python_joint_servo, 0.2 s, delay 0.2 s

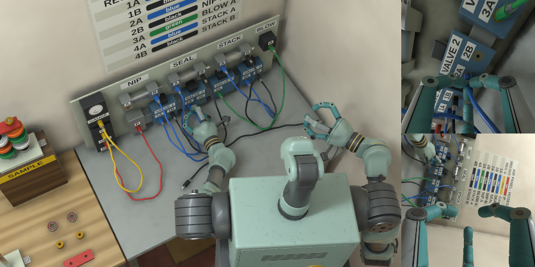R joints -3 14 12 129 100 -70 -10, 446 -143 324, 65 76 0, 22 -18 96, 41, tips 0 -29 132, 24 14 133, -25 14 132. L joints 20 -1 -24 52 67 53 -25, 647 208 70, 92 40 -5, 30 -76 -57, 6, tips 0 11 132, 10 -6 132, -9 -5 132. Torso joints 510. Base. Camera -454 222 1761, 51 -2 -86, -5 -100 -1
right.servo_j([-0.049, 0.248, 0.206, 2.246, 1.752, -1.216, -0.168])
right.gripper.move(0.041)
right.move_thumb(0.000, -0.029, 0.132)
right.move_index(0.024, 0.014, 0.133)
right.move_middle(-0.025, 0.014, 0.132)
left.servo_j([0.347, -0.017, -0.411, 0.910, 1.178, 0.932, -0.428])
left.gripper.move(0.006)
left.move_thumb(0.000, 0.011, 0.132)
left.move_index(0.010, -0.006, 0.132)
left.move_middle(-0.009, -0.005, 0.132)
torso.move(0.510)
base.move(0.000, 0.000, 0.000)

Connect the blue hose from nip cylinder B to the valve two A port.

right.servo_j([-0.054, 0.250, 0.209, 2.250, 1.754, -1.215, -0.168])
right.gripper.move(0.042)
left.servo_j([0.344, -0.017, -0.411, 0.916, 1.176, 0.933, -0.428])
left.gripper.move(0.041)
left.move_thumb(0.000, 0.031, 0.134)
left.move_index(0.027, -0.015, 0.132)
left.move_middle(-0.027, -0.015, 0.132)
